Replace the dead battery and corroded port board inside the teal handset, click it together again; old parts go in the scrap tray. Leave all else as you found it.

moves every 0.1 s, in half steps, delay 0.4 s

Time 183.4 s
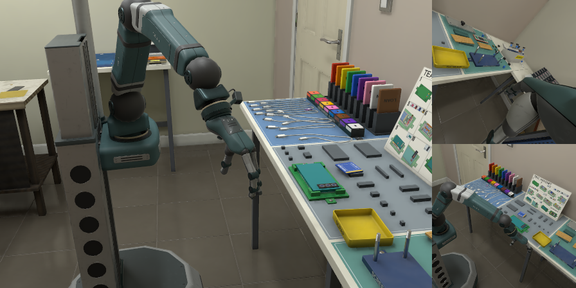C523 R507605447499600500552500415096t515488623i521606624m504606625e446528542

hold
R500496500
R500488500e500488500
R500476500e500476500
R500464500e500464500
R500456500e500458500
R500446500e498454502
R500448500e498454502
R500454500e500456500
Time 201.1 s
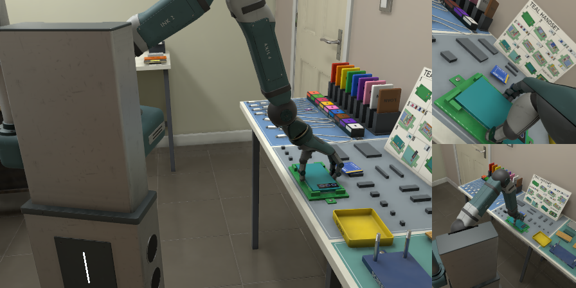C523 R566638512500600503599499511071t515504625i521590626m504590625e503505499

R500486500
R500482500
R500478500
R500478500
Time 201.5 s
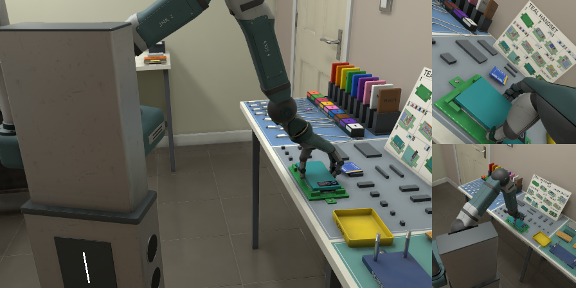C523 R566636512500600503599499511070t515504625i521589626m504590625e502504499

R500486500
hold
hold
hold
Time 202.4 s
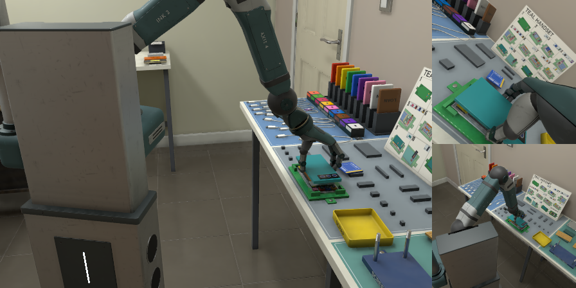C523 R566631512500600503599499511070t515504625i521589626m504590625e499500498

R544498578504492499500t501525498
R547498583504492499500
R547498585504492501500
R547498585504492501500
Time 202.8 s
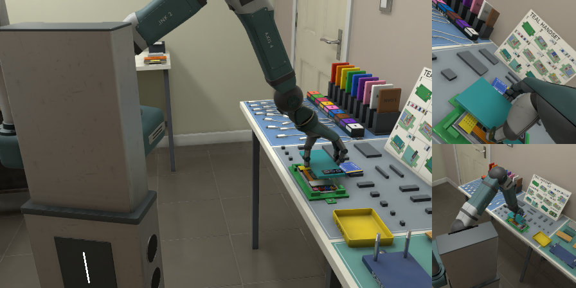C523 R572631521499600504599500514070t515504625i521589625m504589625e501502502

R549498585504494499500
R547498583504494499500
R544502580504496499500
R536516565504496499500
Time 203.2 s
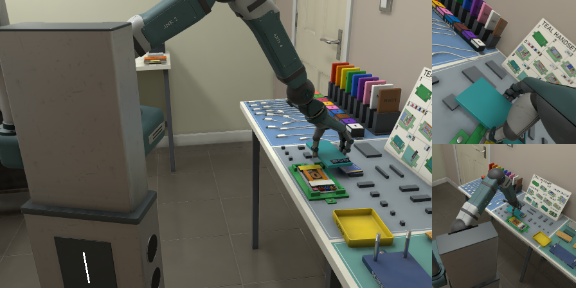C523 R581631538498600507598500520070t515504625i521589626m504589625e503508509

R524532543
R512538520
R503534508
R498526502500500500500
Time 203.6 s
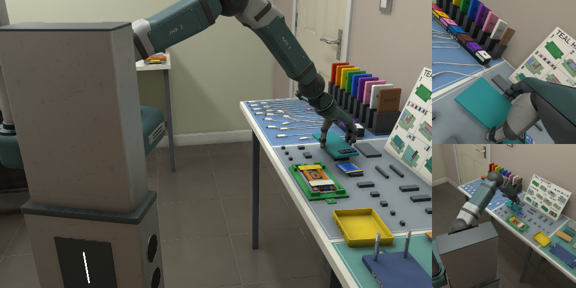C523 R591631555498600509597500524070t515504625i521589626m504589625e506516516

R498518500
R500512498
Rt500518500i500489500m501493500
R500502500t500506500i500496500m500498500
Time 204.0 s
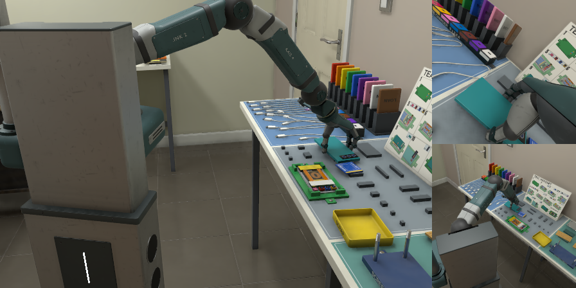C523 R593638559497599510597500525070t515504625i521589626m504589625e508525519

Rt500499500i500501500m500501500
Rt500497500i500504500m500504500
Rt500496500i500506500m500506500
Rt500495500i500507500m500508500
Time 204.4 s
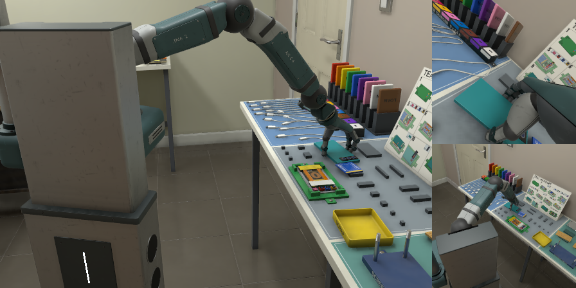C523 R593640559498599510597500525071t515503625i521589626m504589625e509527519

Ri500504500m500508500
Rt500498500m500506500
Rm500504501
Rt500501500
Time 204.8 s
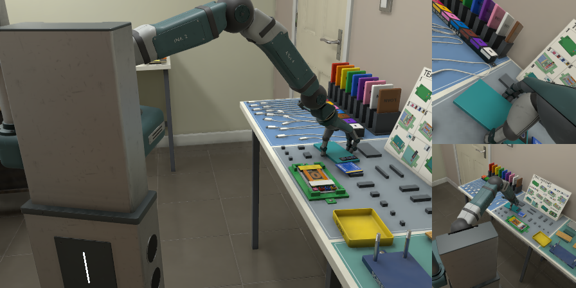C523 R593640559498599510597500525079t515499624i521594626m504593625e509527519

hold
Rm500501500
hold
Rm500501500
R500494500m499500500
R500484500m500499500
R500474502
R498468502m500498500
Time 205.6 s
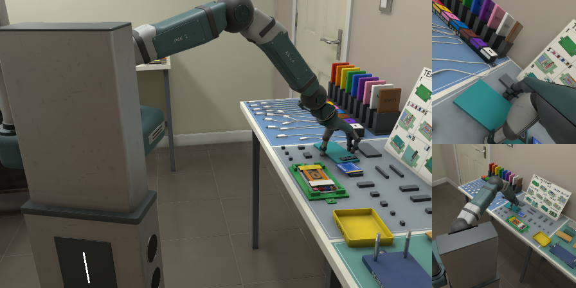C523 R593640559498599510597500525086t515497624i521597626m504599625e509527519

R500472500
R500478500m500499500
R500490500
hold
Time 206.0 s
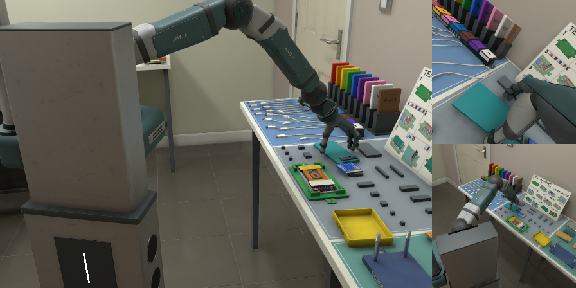C523 R593637559497599510597500525085t515497624i521597626m504598625e508525519

hold
hold
Rm500499500
Rt500497500i498503500m500486498
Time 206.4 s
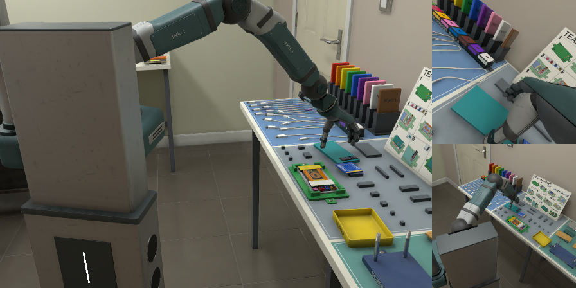C523 R593633559497599510597500525085t515497624i521597626m504597625e507521519

Rt500494500i496506499m501460482
Rt500492499i495507498m501453463
Rt500494498i496505498m502463453
Rt500496499
hold
Ri500501500
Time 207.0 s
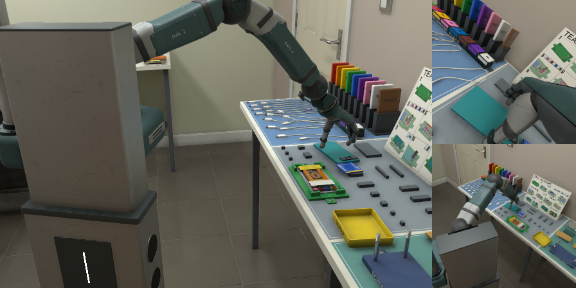C523 R593633559497599510597500525078t515493624i518601625m505569616e507522519

hold
Rm500500499
hold
R495500495t501512502i500488502
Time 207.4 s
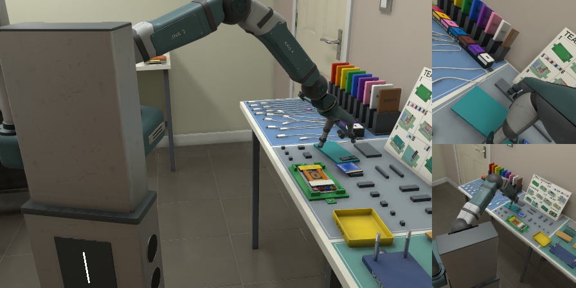C523 R593633559497599510597500525072t515487623i515605624m506543575e507522519

R485500484500502500500
R472502470500504500500t500514501i500487501
R460504456500506500500t500510497i500489492
R450504444500506500500t499510491i499490490
R440504433500508500500t500507496i500496500
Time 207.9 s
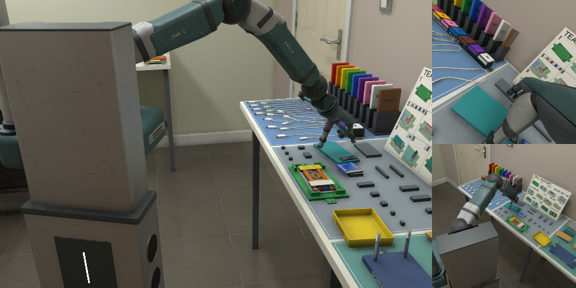C523 R593633559497599510597500525069t515489623i515603625m506543574e507521518

R434506426500510500500t500510501i500491501m500500498
R432506423500510502500t500499500i500500497m500501500
R437506430500510502500t500501496i500500497
R447506438500508502500t500507495i500497501m500500499
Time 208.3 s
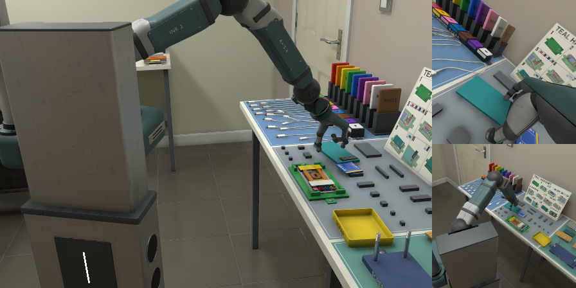C523 R585634550498599510598500522042t516506622i515585620m506543574e505515515

R459504450498506500500t500499496i500502498m500500501
R471504464498504500500t500501500i501497498m500499500
R482502479t500504501i501494497m500500497
R492502491500502502500t500497498i500503498m500500501
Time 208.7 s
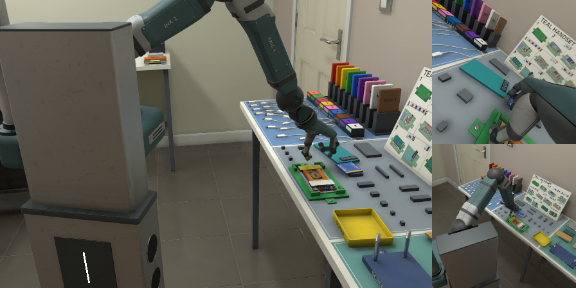C523 R572635535499599511599500514037t515511620i515582618m506544574e502507509

Rt500499499i500502500m500500501
Rt500501499i500499500m500500499
Rt500497499i500503500m500500501
R500504500m500500501
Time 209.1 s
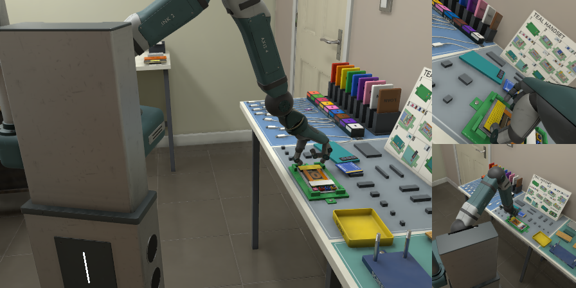C523 R565636528499599511599500511033t515514617i516579617m506543573e501504506

R500512500i499505499
R500516500
R500516500
R500512500t500503496i500497497
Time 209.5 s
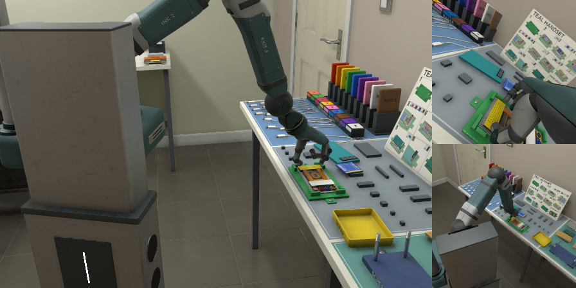C523 R565636527499599511599500511032t515514616i516579617m506544573e501504506

R500510500t500505499i501494499m500500499
Rt500510499i501490499m500500497
R502506500t500507499i501493499
Rt500508499m500500497
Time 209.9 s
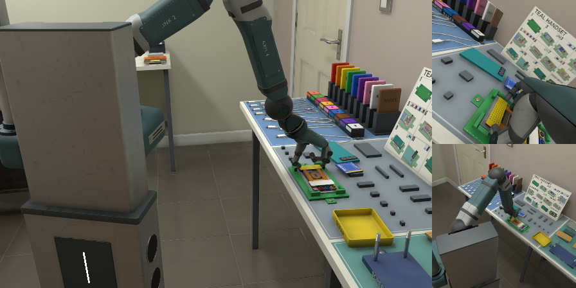C523 R565638527499599511599500511039t515510615i515584616m506543575e502506506

Ri501493498m500500497
R500504500t500509499m500500497
R500500500t500510499i501492499m500500497
R500496500t500511498i501491498m500500497
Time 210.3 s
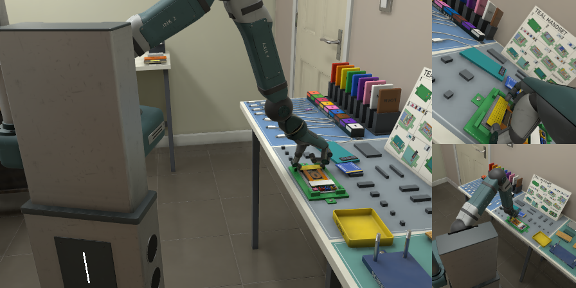C523 R565639527499599511599500511036t516511613i515581614m506544572e503507506

R500492500t500512498i501490498m500500497
R500490500i501489498
R500490500t501512498i501492498m500501498
R504490501t501510498m500501498
R506488501t502511496i501497497m500501498
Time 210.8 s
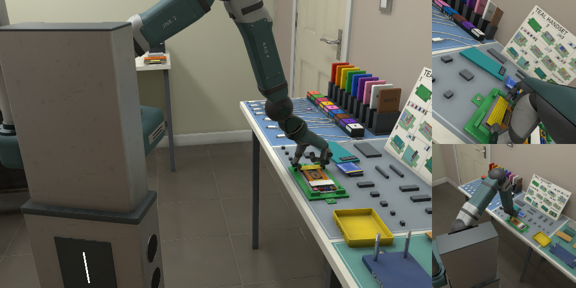C523 R565639527498599511599501511036t516511613i515581614m506544568e503507506

R506486501t502498497i499510498m500500506
R506486501t501496497m500500508
hold
Rm500499505
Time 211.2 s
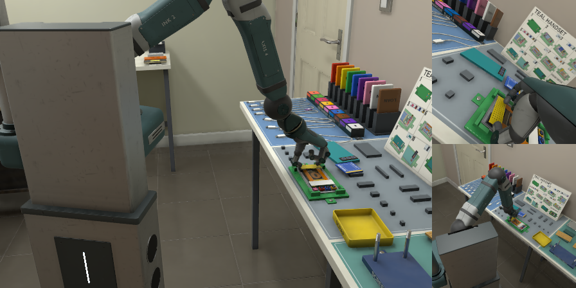C523 R564638527498599511599501511027t514515613i517570612m506544565e502505506

Rt500499500m500499503
R502500500t500495507i500503508
R504500501504504499500t500495509i500503508
R507500503508508497500i500503506
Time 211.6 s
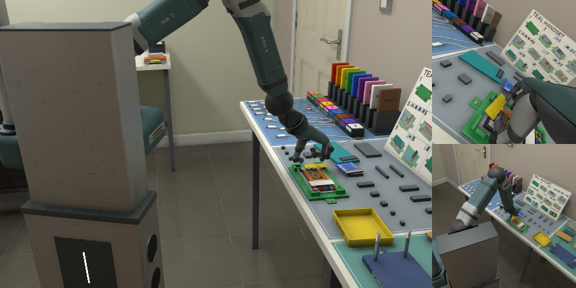C523 R565635527499599511599500511032t516514609i516579610m506544571e501504506

R511500504510510496500i500503503
R513502504511512496500t500499501
R513502504511512496500i500501501
R511500504511510496500
